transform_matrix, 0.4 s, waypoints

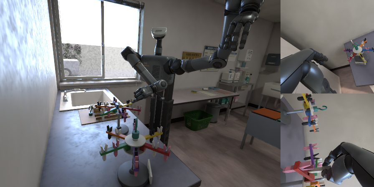R 475 136 237, 50 -61 -62, 86 31 40, 0, tips 18 37 123, 24 57 124, 6 45 63, -14 43 57. L 440 606 580, 0 0 -100, -100 0 0, 96, tips 17 13 122, 29 -106 123, 6 -107 125, -18 -107 121. Base. Camera 1104 707 535, -74 -62 -28, -65 75 6
right matrix: 0.051 0.864 0.501 0.475 0.732 0.309 -0.608 0.136 -0.680 0.397 -0.617 0.237; gripper: 0.000; thumb: 0.018 0.037 0.123; index: 0.024 0.057 0.124; middle: 0.006 0.045 0.063; ring: -0.014 0.043 0.057
left matrix: 0.004 -1.000 -0.001 0.440 -1.000 -0.004 -0.002 0.606 0.002 0.001 -1.000 0.580; gripper: 0.096; thumb: 0.017 0.013 0.122; index: 0.029 -0.106 0.123; middle: 0.006 -0.107 0.125; ring: -0.018 -0.107 0.121
base: 0.000 0.000 0.000

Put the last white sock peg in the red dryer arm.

right matrix: 0.049 0.865 0.500 0.475 0.732 0.309 -0.607 0.135 -0.680 0.395 -0.618 0.232; thumb: 0.022 0.051 0.119; index: 0.023 0.043 0.118; middle: 0.006 0.045 0.064; ring: -0.013 0.043 0.056
left matrix: 0.003 -1.000 -0.001 0.440 -1.000 -0.003 -0.002 0.606 0.002 0.001 -1.000 0.580
